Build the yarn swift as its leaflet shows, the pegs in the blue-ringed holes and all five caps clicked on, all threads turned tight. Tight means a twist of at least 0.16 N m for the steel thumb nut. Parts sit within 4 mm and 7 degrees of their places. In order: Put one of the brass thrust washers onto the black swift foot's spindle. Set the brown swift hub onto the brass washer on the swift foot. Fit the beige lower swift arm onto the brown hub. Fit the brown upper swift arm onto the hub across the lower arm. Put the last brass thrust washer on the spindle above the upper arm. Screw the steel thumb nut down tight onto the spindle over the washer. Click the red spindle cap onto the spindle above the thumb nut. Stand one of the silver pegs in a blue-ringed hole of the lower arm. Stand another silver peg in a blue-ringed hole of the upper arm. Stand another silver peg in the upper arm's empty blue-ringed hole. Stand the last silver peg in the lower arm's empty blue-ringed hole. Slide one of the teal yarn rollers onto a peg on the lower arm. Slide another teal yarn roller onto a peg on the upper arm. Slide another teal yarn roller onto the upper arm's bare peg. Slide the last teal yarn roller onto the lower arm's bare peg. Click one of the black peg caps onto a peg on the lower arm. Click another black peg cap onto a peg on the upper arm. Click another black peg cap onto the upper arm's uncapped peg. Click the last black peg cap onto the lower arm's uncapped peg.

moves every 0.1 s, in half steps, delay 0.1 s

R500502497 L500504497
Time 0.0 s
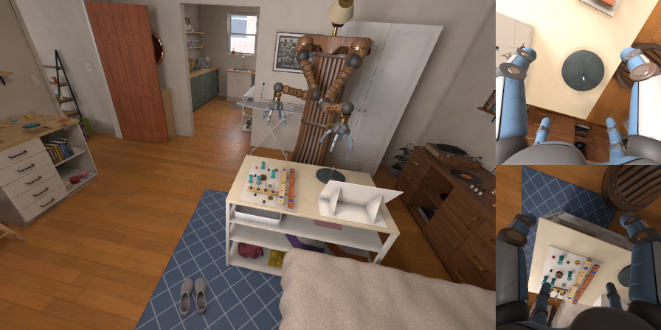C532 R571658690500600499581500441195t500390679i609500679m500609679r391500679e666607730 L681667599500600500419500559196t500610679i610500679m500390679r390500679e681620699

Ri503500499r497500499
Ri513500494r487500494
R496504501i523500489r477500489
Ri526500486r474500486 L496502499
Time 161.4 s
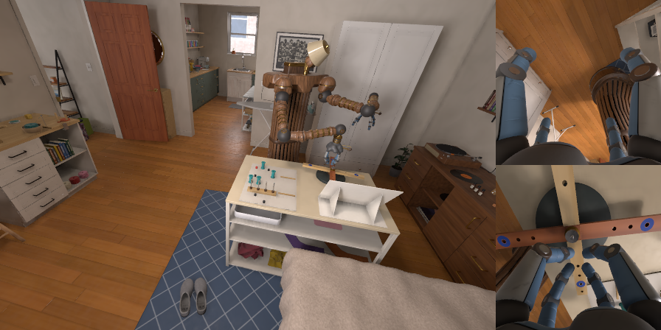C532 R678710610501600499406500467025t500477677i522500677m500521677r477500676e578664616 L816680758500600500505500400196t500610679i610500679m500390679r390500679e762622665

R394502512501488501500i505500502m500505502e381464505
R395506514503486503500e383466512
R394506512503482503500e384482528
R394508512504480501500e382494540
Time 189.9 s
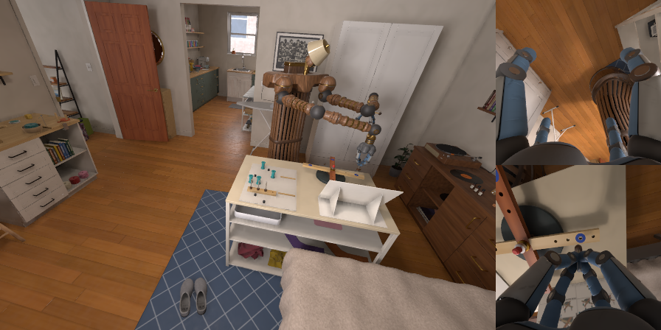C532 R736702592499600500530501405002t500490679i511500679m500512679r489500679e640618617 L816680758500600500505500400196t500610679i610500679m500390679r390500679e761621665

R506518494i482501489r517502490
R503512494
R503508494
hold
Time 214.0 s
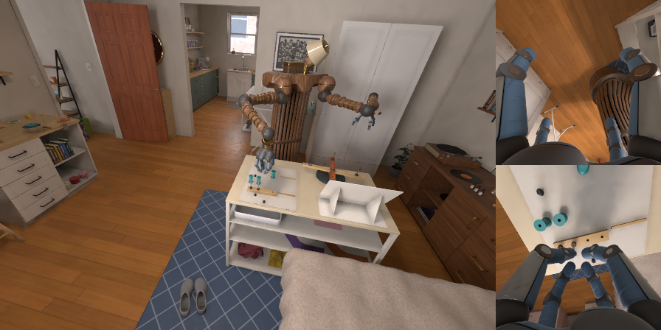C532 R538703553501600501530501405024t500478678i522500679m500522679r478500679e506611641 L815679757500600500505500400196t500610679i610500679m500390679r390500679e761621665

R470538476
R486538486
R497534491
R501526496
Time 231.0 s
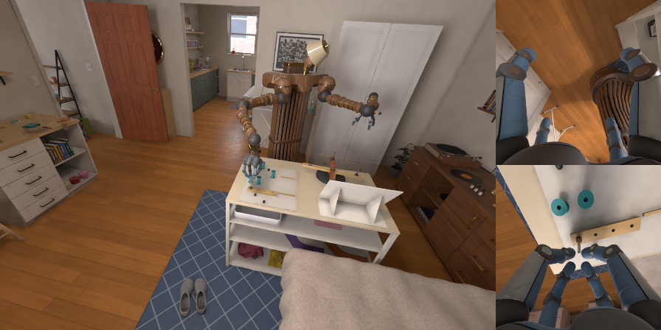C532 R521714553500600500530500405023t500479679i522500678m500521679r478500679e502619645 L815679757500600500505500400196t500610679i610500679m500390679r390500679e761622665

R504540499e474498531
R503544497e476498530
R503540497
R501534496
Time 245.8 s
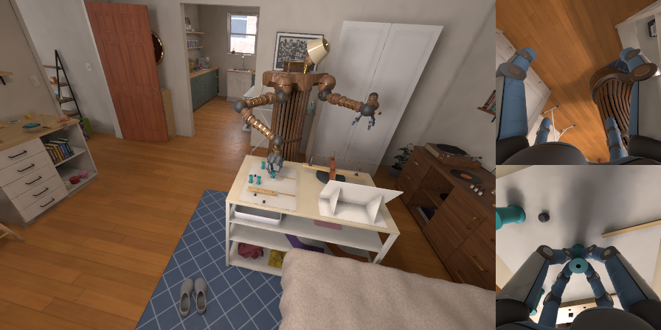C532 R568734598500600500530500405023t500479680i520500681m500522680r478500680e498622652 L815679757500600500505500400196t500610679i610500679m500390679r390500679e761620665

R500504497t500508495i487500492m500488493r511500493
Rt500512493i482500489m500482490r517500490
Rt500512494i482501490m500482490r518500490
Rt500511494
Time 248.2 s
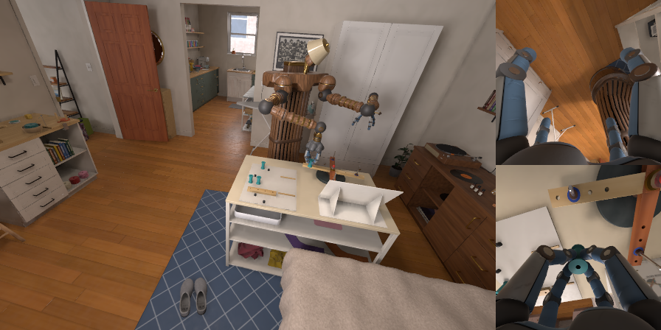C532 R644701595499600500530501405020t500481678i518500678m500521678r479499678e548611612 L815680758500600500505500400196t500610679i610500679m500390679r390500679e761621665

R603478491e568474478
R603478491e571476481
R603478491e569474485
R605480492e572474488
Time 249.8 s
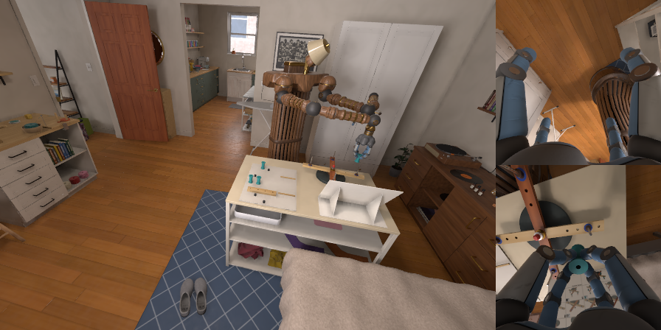C532 R730684591499600501530501405020t500482678i518500679m500521678r479500678e633610613 L816680758500600500505500400196t500610679i610500679m500390679r390500679e761621665

R540518492
R523524492
R511522492
R504516493
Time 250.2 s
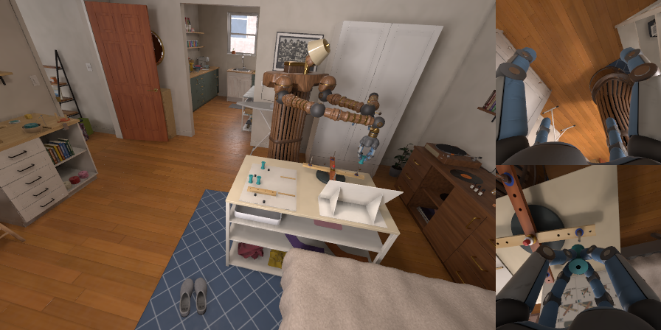C532 R736688590499600500530501405020t500482678i518500679m500521678r479500678e639613616 L816680758500600500505500400196t500610679i610500679m500390679r390500679e761621665

R501510493
R503508494
hold
hold
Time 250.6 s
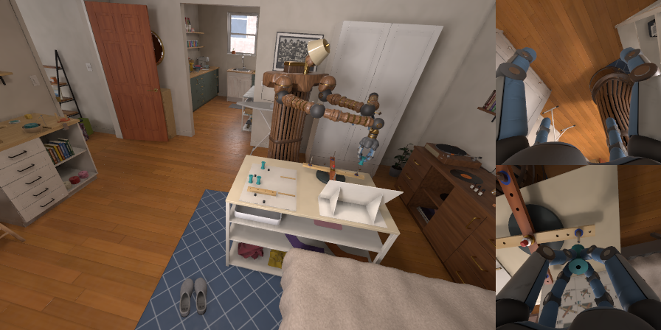C532 R736689590500600500530500405020t500482678i518500679m500521678r479500678e639614616 L816680758500600500505500400196t500610679i610500679m500390679r390500679e761621665

hold
Rt500510495i484503491m498482491
hold
hold
R503502494
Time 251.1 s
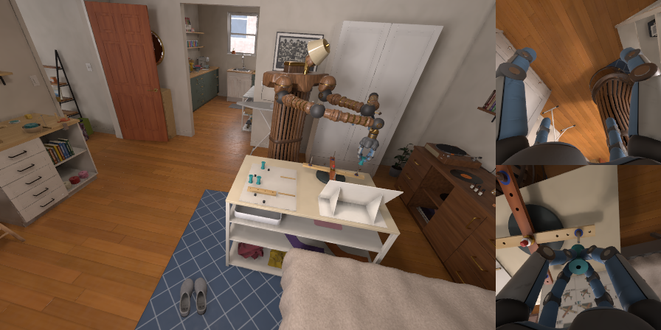C532 R736689590500600500530500405020t500482678i519500679m500521679r479500678e639614616 L816680758500600500505500400196t500610679i610500679m500390679r390500679e761621665

hold
R506508500
R510518510497500497500e473478487
R513524513e475478489
R507522507499500499500m498481489r518501490
R506520500
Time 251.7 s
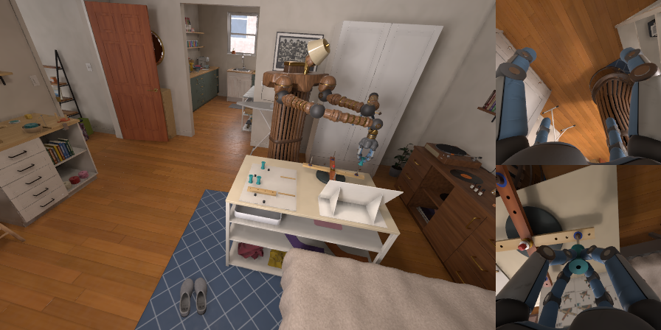C532 R737692593501600498530498405020t500482678i519500679m500521679r479500678e639615616 L816679758500600500505500400196t500610679i610500679m500390679r390500679e761621665

R504516496
R503512494
R503512494
R503514494
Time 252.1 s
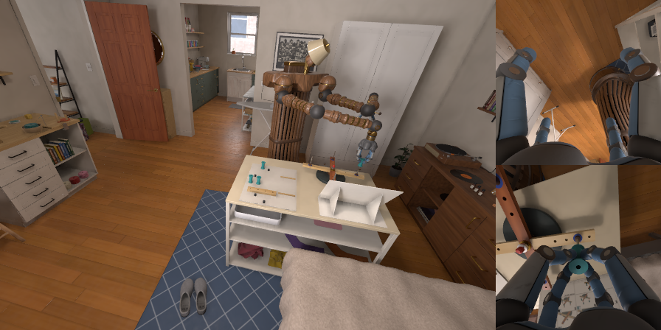C532 R737695593501600498530498405020t500482678i519500679m500521679r479500678e639616616 L816680758500600500505500400196t500610679i610500679m500390679r390500679e761621665

R503516497
R501516496
R503514494
R503510494
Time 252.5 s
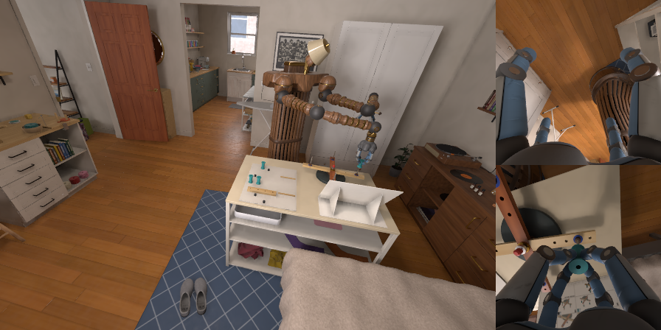C532 R737698593501600498530498405020t500482678i519500679m500521679r479500678e639618616 L816680758500600500505500400196t500610679i610500679m500390679r390500679e761621665

R504506496
hold
hold
hold
R503516494
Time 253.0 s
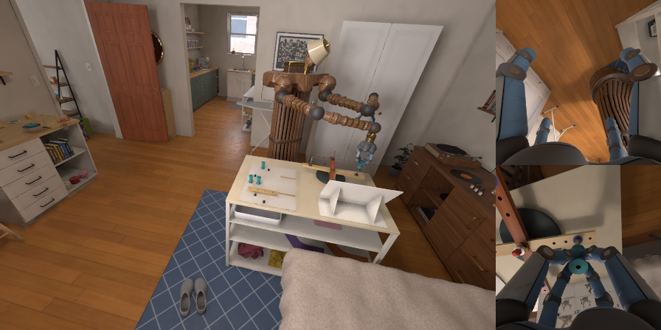C532 R737699593501600498530498405020t500482678i519500679m500521679r479500678e639618616 L816680758500600500505500400196t500610679i610500679m500390679r390500679e761621665

R503528494
R503540494
R503544494e480492491
R503540494
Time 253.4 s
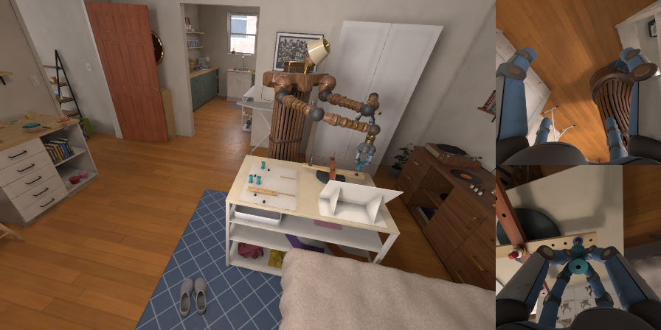C532 R737705593501600498530498405020t500482678i519500679m500521679r479500678e640622617 L816680758500600500505500400196t500610679i610500679m500390679r390500679e761620665

R503534494
R503528497
R504520496499500499500
R503516494
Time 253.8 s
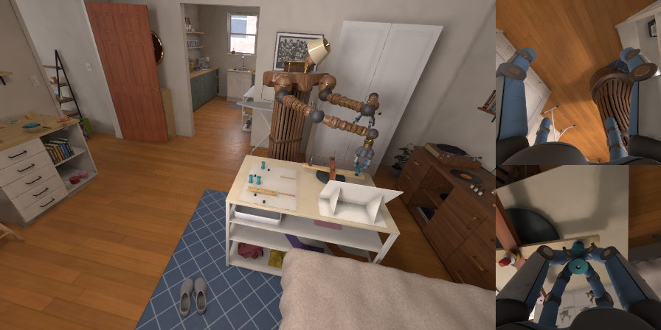C532 R737711593501600498530498405020t500482678i519500679m500521679r479500678e640625617 L816680758500600500505500400196t500610679i610500679m500390679r390500679e761620665

R503512494
hold
R504504496
hold
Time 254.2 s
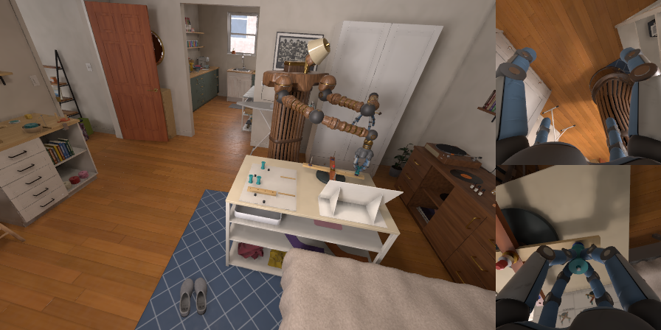C532 R737713593501600498530497405020t500482678i519500679m500521679r479500678e640626617 L816680758500600500505500400196t500610679i610500679m500390679r390500679e761620665

hold
R503504494t500505497i492501496m499490495r509501495
R503506494t500501500i499500500m500499500r501500500
Rt500499500i501500500m500501500r499500500
Rt500498500i501500500m500501500r499500500
R504500496t500498499i502500499m500501499r498500499
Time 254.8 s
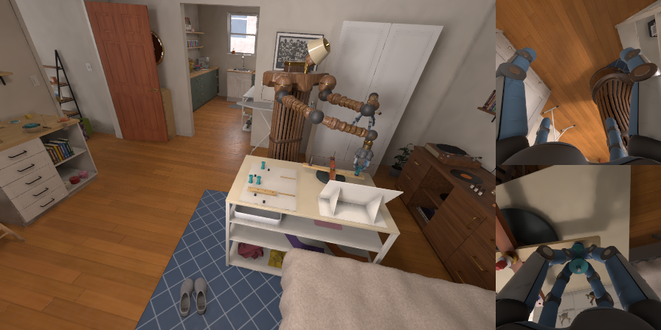C532 R737713593501600498530497405024t500480679i520500679m500523679r477500679e640626617 L816680758500600500505500400196t500610679i610500679m500390679r390500679e761620665

Rt500497499i503500499m500502499r498500499
Rt500491500i510500500m500508500r492500500
Rt500488501i513500501m500511501r489500501
Rr492500501
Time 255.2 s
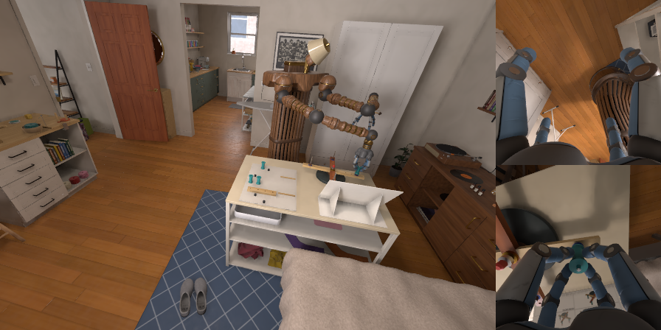C532 R737713593501600498530497405039t500471678i529500679m500530679r470500678e640626617 L816680758500600500505500400196t500610679i610500679m500390679r390500679e761620665

Rm500505500
R503500494t500498500i502500500
R503484494r499500500
R500466494
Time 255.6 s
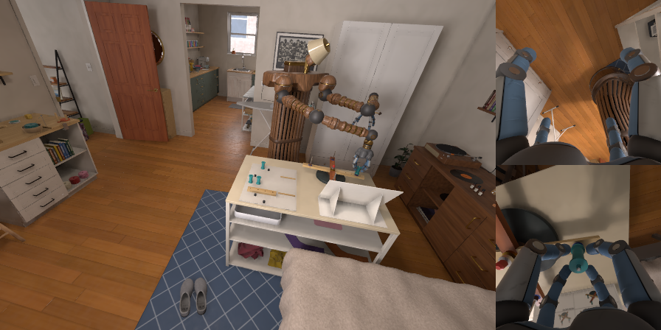C532 R737711593502600498530497405049t500466679i534500679m500534679r466500679e640625617 L816680758500600500505500400196t500610679i610500679m500390679r390500679e761620665

R487448499e458442474
R470440501e442432467
R441448508501500501500
R412464514
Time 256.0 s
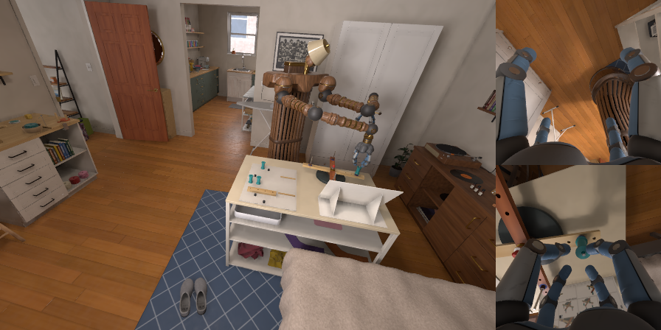C532 R730699595501600497530496405049t500466679i534500679m500534679r466500679e630617612 L816680758500600500505500400196t500610679i610500679m500390679r390500679e761621665

R395480516
R392490516e374454470
R394498518e380456478
R394504521e381464485
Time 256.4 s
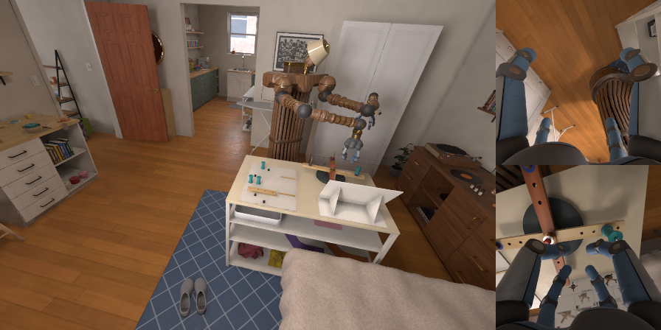C532 R707695599502600496530496405049t500466679i534500679m500534679r466500679e606611606 L816679758500600500505500400196t500610679i610500679m500390679r390500679e761621665

R392506519e381470491
R392506519e381474496
R392508519504500501500e383472504
R392512519e385476509
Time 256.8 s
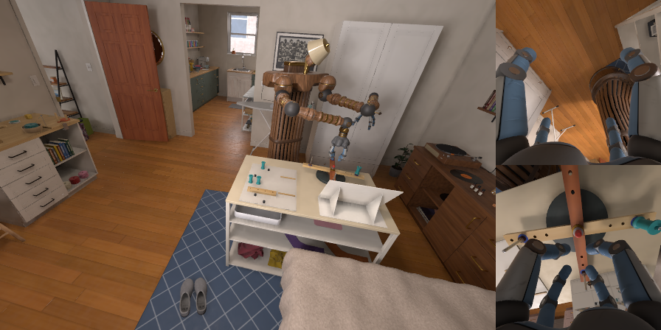C532 R684696604502600497530496405049t500466679i534500679m500534679r466500679e583609605 L816680758500600500505500400196t500610679i610500679m500390679r390500679e761621665

R392512519e384472516
R392510519504500501500e387472522
R392510519e382474529
R394508518e385472535
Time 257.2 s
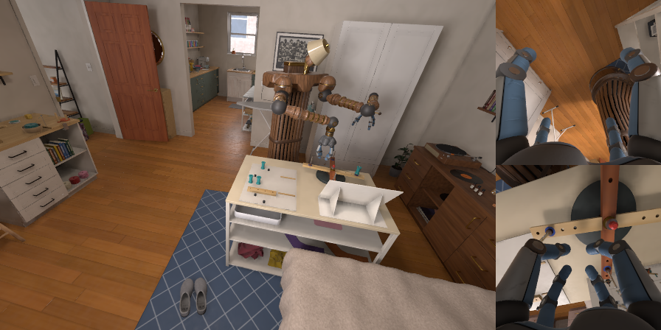C532 R660697609502600498530497405049t500466679i534500679m500535679r466500679e560607608 L816679758500600500505500400196t500610679i610500679m500390679r390500679e761621665

R394512518503500503500e385474540
R394510518e389474547
R395510519e384474556
R395508519e386472564
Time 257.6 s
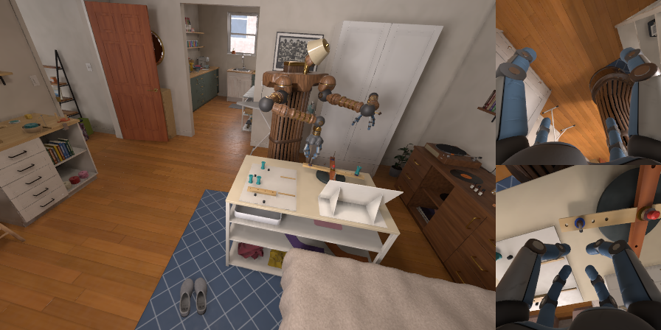C532 R637699614501600498530498405049t500466679i534500679m500534679r466500679e538606617 L815679758500600500505500400196t500610679i610500679m500390679r390500679e761621665

R394508518e386472573
R394510518e389472581
R395508519e392470590
R395510519503500503500e392472598
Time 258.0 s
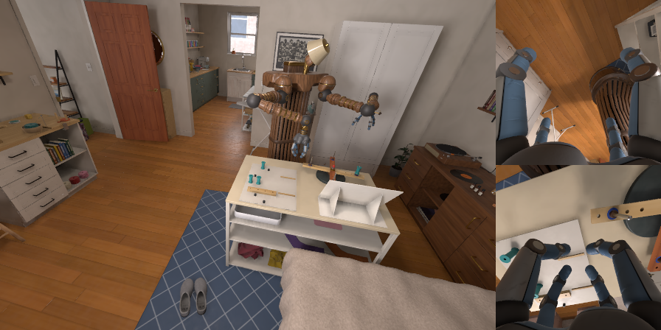C532 R613700619501600499530498405049t500466679i534500679m500534679r466500679e517603631 L815679758500600500505500400196t500610679i610500679m500390679r390500679e761621665

R397508518e399470605
R397510518e399468617
R395510519e407468625
R395512519e414468632
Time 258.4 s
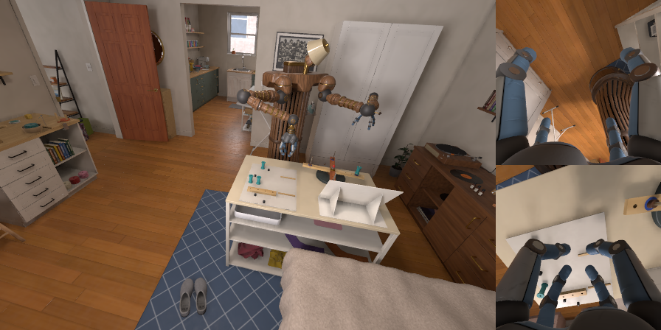C532 R590702624500600499530499405049t500466679i534500679m500534679r466500679e499600651 L815679757500600500505500400196t500610679i610500679m500390679r390500679e761621665

R397514518e423470638
R397518518e430472642
R398522519e440474644
R402526518501500501500e448476638
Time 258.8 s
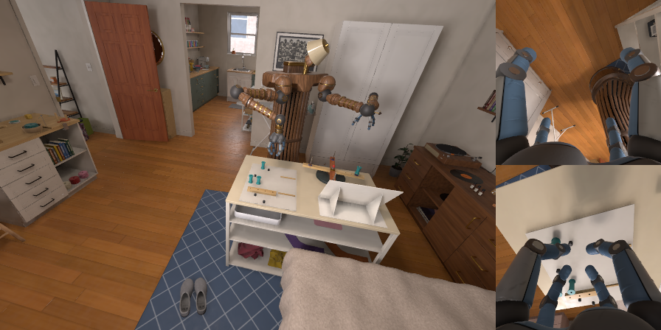C532 R567705628500600499531499405049t500466679i534500679m500534679r466500679e487598673 L815679758500600500505500400196t500610679i610500679m500390679r390500679e761621665

R414534515e460484624
R428540512e474470602
R449548508e488462568
R470550504e490482552
